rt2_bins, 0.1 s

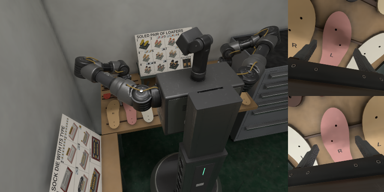R 383 -342 54, 0 0 -100, -3 -100 0, 97. L 397 323 53, 0 0 -100, 10 -100 0, 97. Base. Camera -607 326 1057, 71 -8 -70, -18 -98 -7

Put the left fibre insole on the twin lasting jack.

0 128 128 128 128 128 128 30 128 127 123 128 128 128 30 128 128 128
